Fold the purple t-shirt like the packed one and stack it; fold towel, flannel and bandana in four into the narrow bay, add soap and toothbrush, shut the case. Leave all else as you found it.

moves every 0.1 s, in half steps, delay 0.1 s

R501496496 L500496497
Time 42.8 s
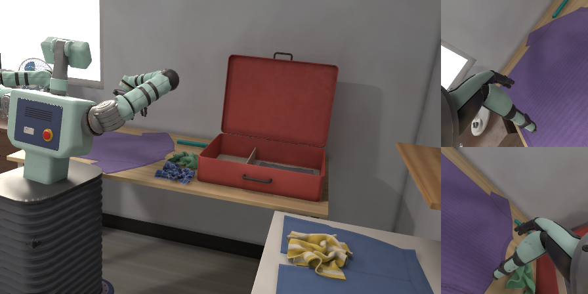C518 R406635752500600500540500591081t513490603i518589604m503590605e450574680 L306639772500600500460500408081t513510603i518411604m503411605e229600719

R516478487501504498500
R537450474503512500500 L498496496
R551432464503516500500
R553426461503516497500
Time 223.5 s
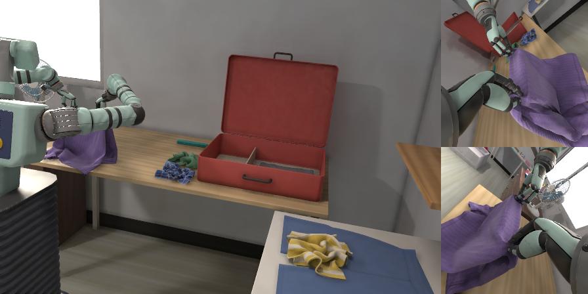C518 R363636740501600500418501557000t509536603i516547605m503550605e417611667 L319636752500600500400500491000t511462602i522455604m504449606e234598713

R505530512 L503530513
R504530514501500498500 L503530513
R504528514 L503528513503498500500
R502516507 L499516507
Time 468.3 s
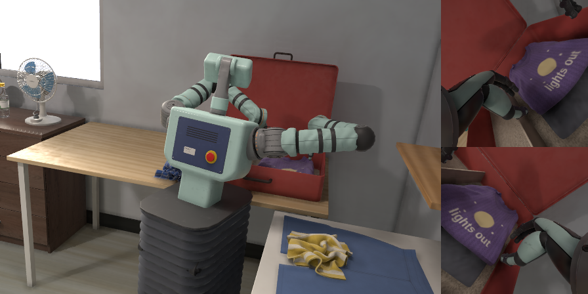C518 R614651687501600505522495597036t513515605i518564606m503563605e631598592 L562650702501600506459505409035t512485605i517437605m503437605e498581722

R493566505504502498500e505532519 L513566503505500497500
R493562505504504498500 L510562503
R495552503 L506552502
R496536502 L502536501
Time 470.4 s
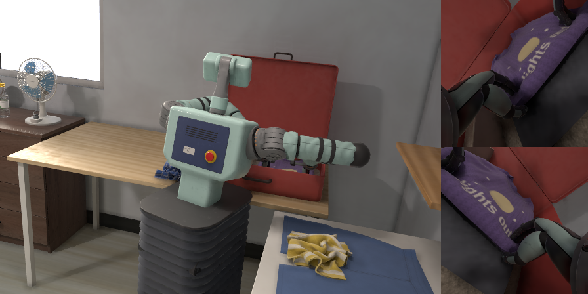C518 R613681690502600509525491596031t513519604i518562605m503563605e632615598 L566681703503600509459510409034t513482604i518437606m503436605e506604721

R499508494t503526491i499481496m501490498 L497506495t502479495i500514497m500507499
R498508493t503524491i499480495m501490498 Lt503472489i500520494m501511497
Rt502517493i499481495m500490498 L495504493t502477491i499519495m501511498
R499510492t501513495i500482494m500492498 L496504492i499517495m500509498
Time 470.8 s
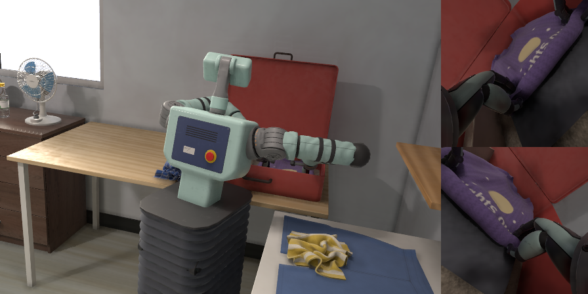C518 R613681690502600509524490596008t515537600i517558605m504557604e632615598 L566681703503600509459510409008t515464600i518444604m504442603e506604721

R499510492i500481494m500492498 L496506492
R498512490t501513494i500481494m500491498 Lt501487494i500517494m500509498
R499512492496502502500t501514494i500480494 L495506493t501486494
R499512492t501514493m500490497 L495506493i500518494m501509498
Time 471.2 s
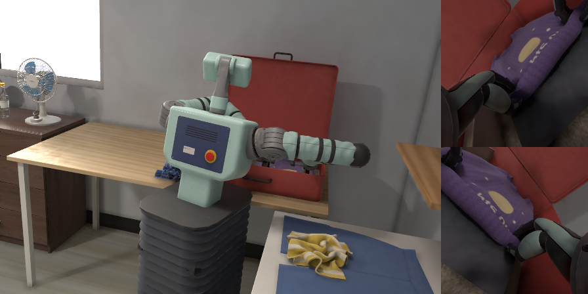C518 R612681689502600510525490596007t515537600i517557605m503556604e632615597 L566681702503600509459510409006t514463600i518445604m503444604e507604720

Rt501515493i499479493 L496506492t501485493i499518494m500510498
R496514492m501490497 L496508492
Li498519493m500511497
R499514492t501516492 Lt502484492i499519493
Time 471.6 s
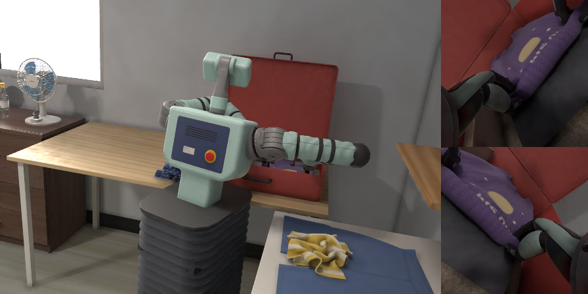C518 R612681689502600510525490596006t515537601i516556605m503555604e632615597 L566681702503600509459510409005t514463601i518446605m503444604e507604720

L497508495t502484492
Ri501480493
Lt502483492
Ri500480493m500491497 Li499519493
Lm500510497
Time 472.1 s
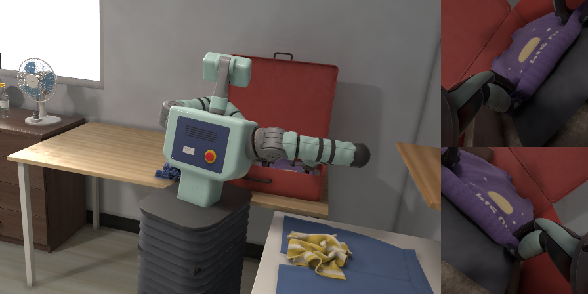C518 R612681688502600510525490596005t516537601i518555605m504554605e632615596 L566681701503600509459510410005t514463601i518447605m503445604e507604720

Rm500491497 Lt502482491
Ri500480493 Lm500511497
L497510497497500503500i499519492
Rt501517492m500491497
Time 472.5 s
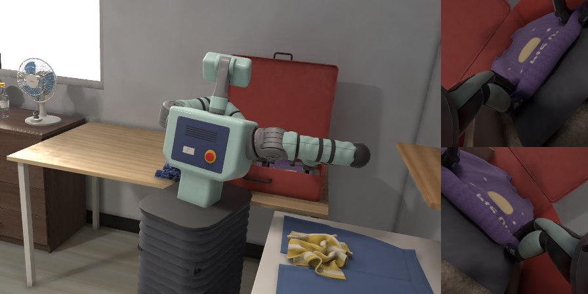C518 R612681688502600510525490596005t515536601i516554605m503553605e632615597 L566681701503600509458510410004t514464601i517447605m503446605e507604720

Rt501518491
Ri500480493
Rm501491497 Lt503481490
R502514494494502501500 L496508499496500502500
R502510491490502500500 L495504496493500502500
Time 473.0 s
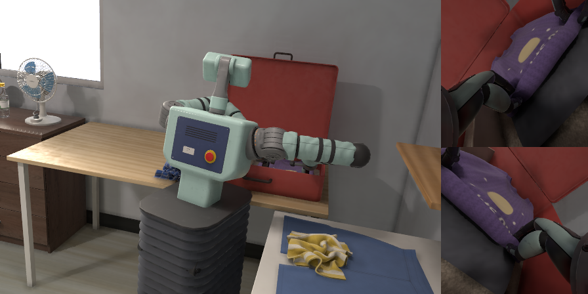C518 R612681688502600509525490596004t516536601i515553605m503552605e632615597 L566681701503600509458509410004t513464602i514448605m502447604e507604720

R502506488486500501500t501519490i502481492m501491496 L492500494489498504500
R500504487486500504500 L492496491486498504500
R500502484485502503500i502480492 L492494488486498504500i503519492
R497502479483502502500 L490496484486500504500
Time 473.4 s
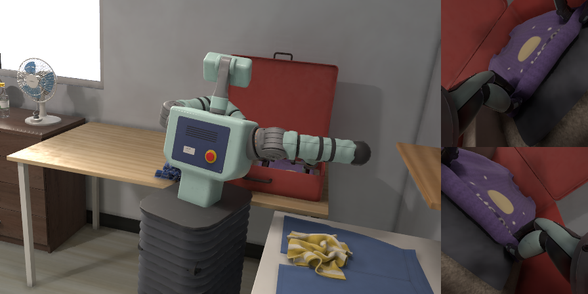C518 R612680687501600502525498597003t516536602i515552605m504551604e632613597 L565680700500600502458502409004t513464602i514448605m502448605e506603721

R495504475482500503500 L493498481483500504500t503480490m501509496
R494506476481500505500m500492497 L494500479483500504500i499519492
R494504479481500505500t499520490 L492500478483500504500
R494506479481500505500 L491500480481500505500
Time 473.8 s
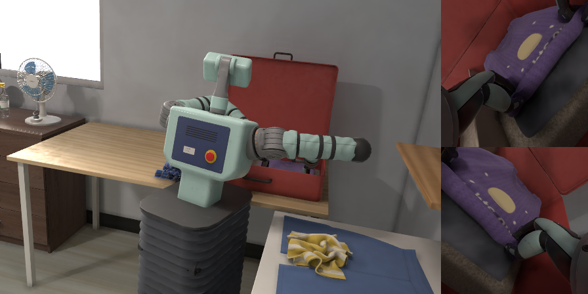C518 R611680682498600491525510596003t517535602i517551605m504550604e632610598 L564680695498600491458491410003t514465602i515449605m503449604e504603723

R494506476481500505500 L491500480481500505500
R492506475481502505500t500522489m500492497 L494500479482500506500
R494506476481500505500 L493500481483500504500
L495502488
